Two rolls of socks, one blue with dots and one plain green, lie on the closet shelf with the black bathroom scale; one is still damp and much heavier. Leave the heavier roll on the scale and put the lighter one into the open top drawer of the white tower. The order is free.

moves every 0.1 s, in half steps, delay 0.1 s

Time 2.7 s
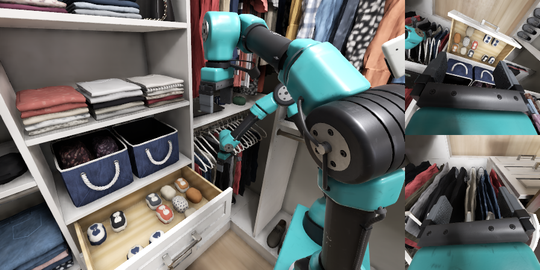C527 R535668486500600500440500420094 L511540385500600500441500419094

hold
R507494496500502497500
R520488489502502490500
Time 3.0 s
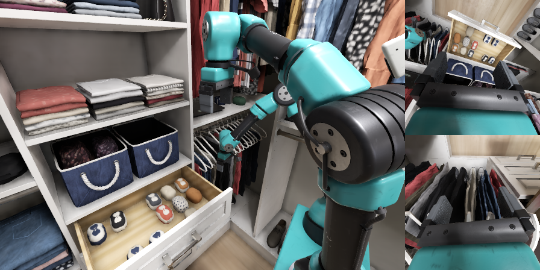C527 R536668486501600500440500420094 L511540385500600500441500419094

R536476481503504482500
R551466474504508473500
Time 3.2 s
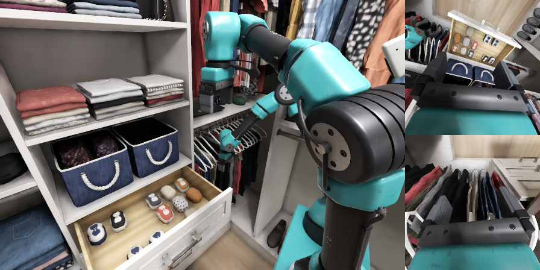C527 R538666484505600501440504420094 L511540385500600500441500419094

R558452473507508468500
R554440481509506467500
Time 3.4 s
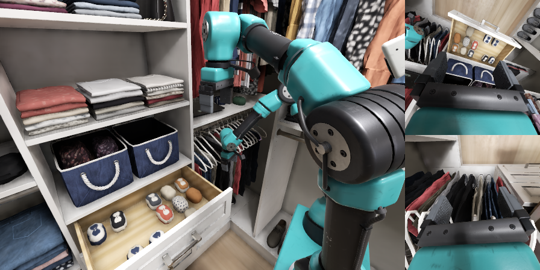C527 R544662481516599503438512423094 L511540385500600500441500419094

R546432499510500465500
R530430514510494465500
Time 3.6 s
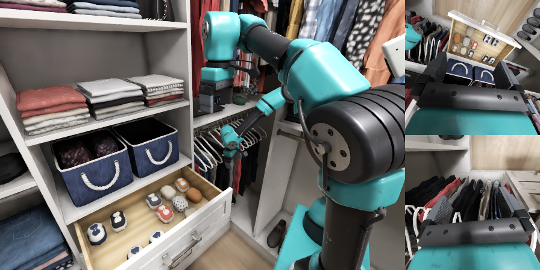C527 R551653480531595507440525424094 L511540385500600500441500419094

R523426525512492467500
R518420532513490466500
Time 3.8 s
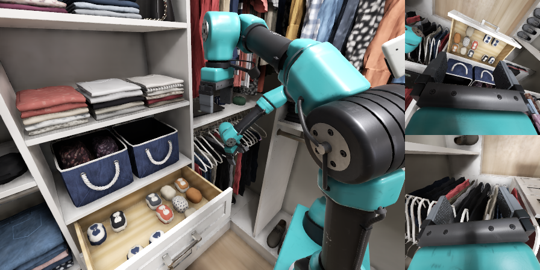C527 R553645483542590512446536424094 L511540385500600500441500419094

R516416536513490466500
R515416537513490466500
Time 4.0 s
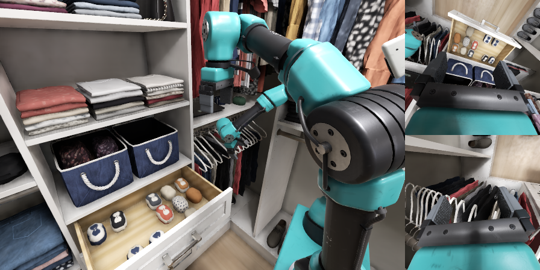C527 R555636486553583518454546424094 L511540385500600500441500419094

R513416538513490466500
R509418539513490466500
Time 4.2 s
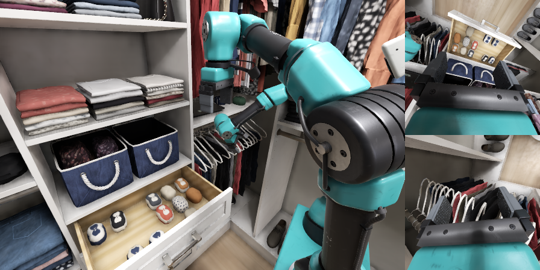C527 R557626490562575524463554425094 L511540385500600500441500419094

R507420543510486468500
R504424546504482471500
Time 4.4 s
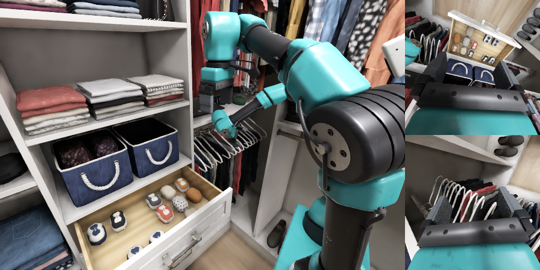C527 R558617495569566530474561425094 L511540385500600500441500419094

R501426548500478472500
R498426551496474473500
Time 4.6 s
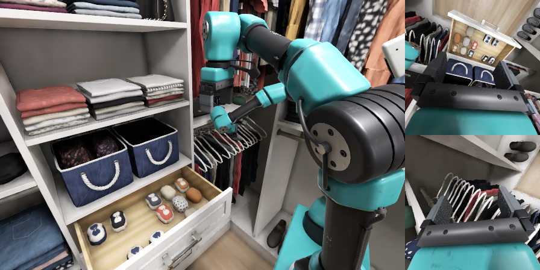C527 R558611499572560534483563424094 L511540385500600500441500419094

R496430552494474474500
R495430556494472474500
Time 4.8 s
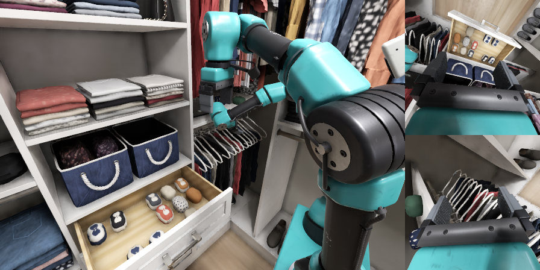C527 R558601506574552541500562421094 L511540385500600500441500419094

R492434556497472474500
R492436556497474474500
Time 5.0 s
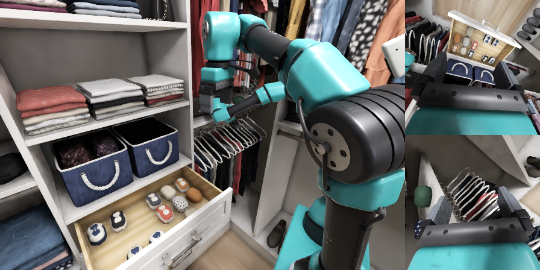C527 R557596510575548546511560421094 L511540385500600500441500419094

R486444555494474474500
R480452555492472475500
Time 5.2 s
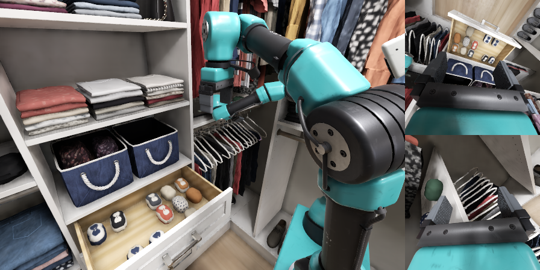C527 R555587518574540554527556422094 L511540385500600500441500419094

R475462557492470478500
R469468559490468482500
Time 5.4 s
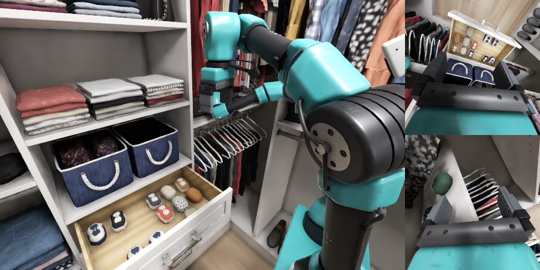C527 R554584522572537559537552423094 L511540385500600500441500419094

R463474562489468483500
R459482560489468483500
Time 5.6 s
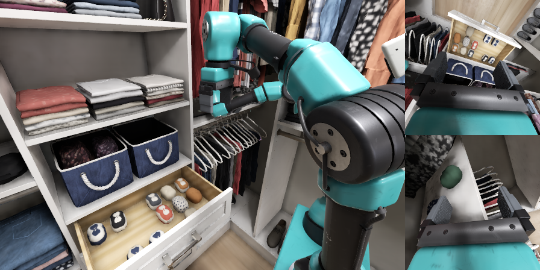C527 R549580530565535567552544427094 L511540385500600500441500419094

R458488556490468482500
R458488547492466484500
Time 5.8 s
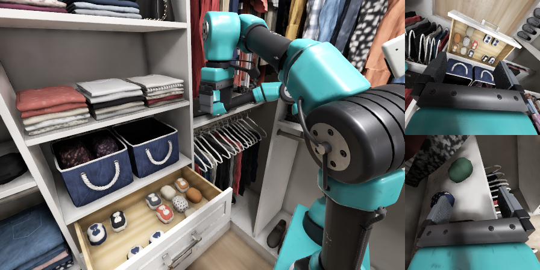C527 R545578536560533573563537432094 L511540385500600500441500419094

R459492539492466484500
R461496532493468482500
